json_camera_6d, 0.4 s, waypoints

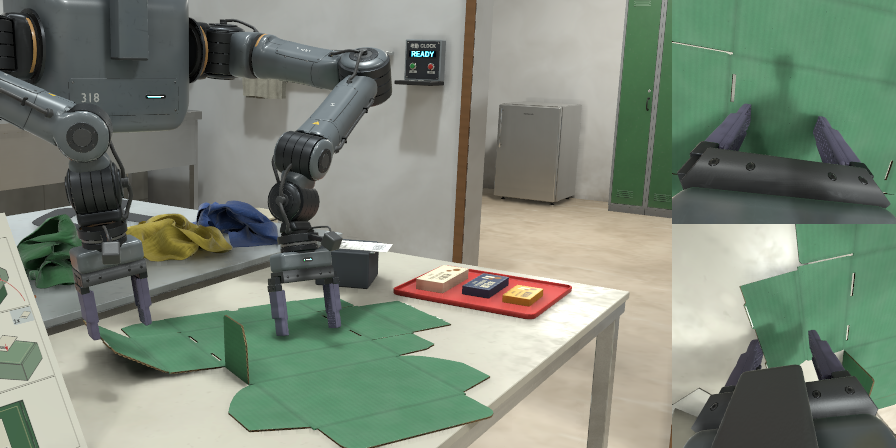R -321 146 1280, 10 96 27, 85 -22 48, 67. L -46 168 1443, 12 99 -6, -87 8 -50, 88. Base. Camera 465, 3 -98 -19
{"right": {"position": [-0.321, 0.146, 1.280], "rotation": [-0.520, -0.178, 0.836, 0.848, -0.224, 0.480], "gripper": 0.067}, "left": {"position": [-0.046, 0.168, 1.443], "rotation": [0.487, -0.112, -0.866, -0.865, 0.076, -0.496], "gripper": 0.088}, "base": [0.000, 0.000, 0.000]}

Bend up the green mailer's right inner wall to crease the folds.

{"right": {"position": [-0.327, 0.132, 1.274], "rotation": [-0.522, -0.178, 0.834, 0.786, -0.481, 0.389], "gripper": 0.060}, "left": {"position": [-0.047, 0.177, 1.445], "rotation": [0.487, -0.118, -0.865, -0.864, 0.079, -0.497], "gripper": 0.088}, "base": [0.000, 0.000, 0.000]}
